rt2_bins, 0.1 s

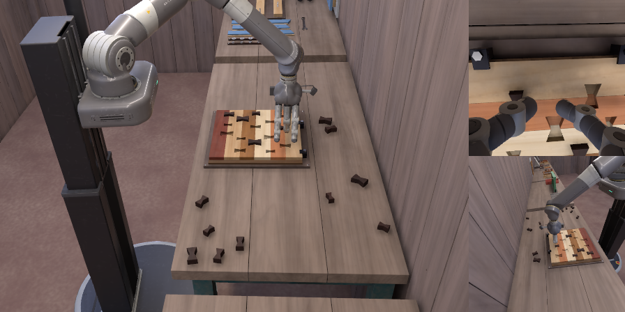R 603 203 76, -1 -8 -100, -15 -99 8, 21, tips 0 -24 176, 30 124 157, 0 21 178, -30 121 161. Base. Camera 419 -1309 1077, -1 80 -60, 100 -2 -4

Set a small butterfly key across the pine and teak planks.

0 134 110 128 128 128 110 218 128 128 128 128 128 128 128 128 128 128 128 128 128 128 128
